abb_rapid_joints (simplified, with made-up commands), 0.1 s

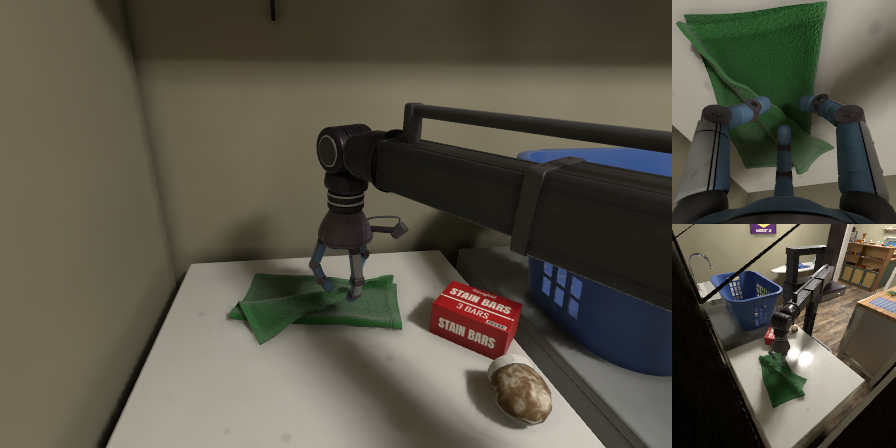R joints 61 175 175 0 -90 -105, 426 -694 908, -1 0 -100, 72 69 -1, 38, tips 0 -26 147, 23 14 146, -23 13 146. Torso joints 674. Camera 518 -137 1270, -12 -91 -39, -99 13 1
MoveAbsJ [61.4,174.9,174.9,-0.4,-90.1,-105.4], v10, fine, tool0;
g_MoveTo 37.6;
Set_thumb [0.0,-26.5,146.8];
Set_index [23.5,13.5,146.4];
Set_middle [-23.2,13.5,146.4];
Set_torso [674.2];

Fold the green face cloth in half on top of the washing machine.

MoveAbsJ [58.7,177.2,177.2,0.1,-90.2,-89.3], v200, fine, tool0;
g_MoveTo 37.4;
Set_index [23.3,13.3,146.3];
Set_middle [-23.1,13.6,146.3];
